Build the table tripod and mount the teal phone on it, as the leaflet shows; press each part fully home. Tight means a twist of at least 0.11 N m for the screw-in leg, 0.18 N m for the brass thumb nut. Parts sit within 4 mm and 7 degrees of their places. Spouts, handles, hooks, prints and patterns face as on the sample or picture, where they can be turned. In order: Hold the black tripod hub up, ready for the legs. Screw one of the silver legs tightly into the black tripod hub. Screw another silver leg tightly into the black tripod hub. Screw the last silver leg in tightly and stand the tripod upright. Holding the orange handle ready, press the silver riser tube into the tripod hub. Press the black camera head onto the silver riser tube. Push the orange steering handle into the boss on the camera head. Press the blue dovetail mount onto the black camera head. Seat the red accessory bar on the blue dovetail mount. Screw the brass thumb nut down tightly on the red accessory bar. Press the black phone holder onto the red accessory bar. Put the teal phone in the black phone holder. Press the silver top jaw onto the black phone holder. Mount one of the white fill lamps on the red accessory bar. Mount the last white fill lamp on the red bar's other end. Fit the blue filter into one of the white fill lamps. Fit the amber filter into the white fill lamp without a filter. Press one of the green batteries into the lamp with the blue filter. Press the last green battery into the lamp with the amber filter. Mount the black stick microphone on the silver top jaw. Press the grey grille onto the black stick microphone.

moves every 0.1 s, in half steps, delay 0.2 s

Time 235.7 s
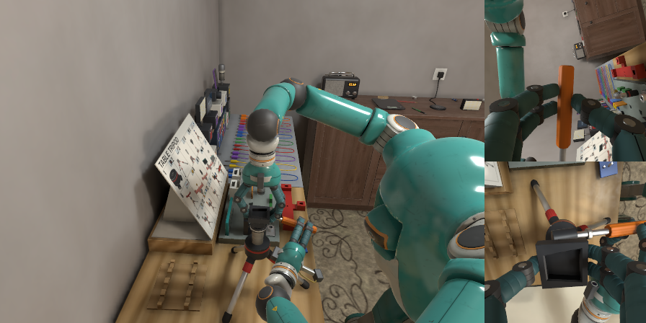C528 R514621415501600499600499491045t500467645i512529646m488529647e537566487 L541634418537492593473595519011t500514644i512486646m488486647e545613298

L512504499
hold
hold
hold
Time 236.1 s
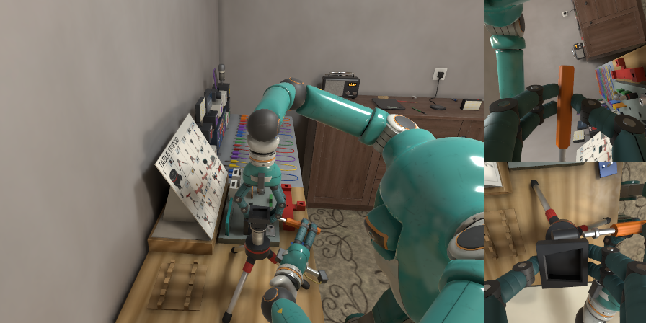C528 R514621415501600499600499491045t500467645i512529646m488529647e537566487 L544635418537492593473595519011t500514644i512486646m488486647e546614297

L494498502499502498500
L488498503
L487496504499502498500
L488496501
L490496501
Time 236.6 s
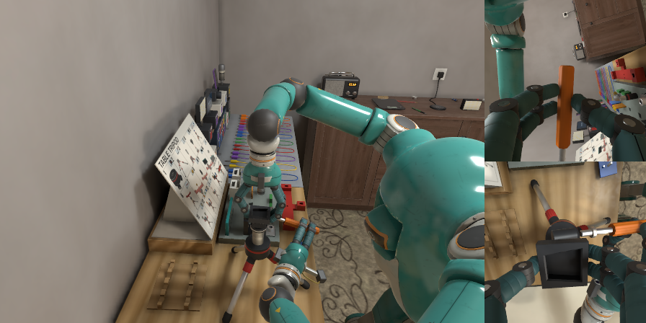C528 R514621415501600499600499491045t500467645i512529646m488529647e537566487 L543635418537492592474595519011t500514644i512486646m488486647e546614298

L490498501t500469481i500527486
L490498501
hold
hold
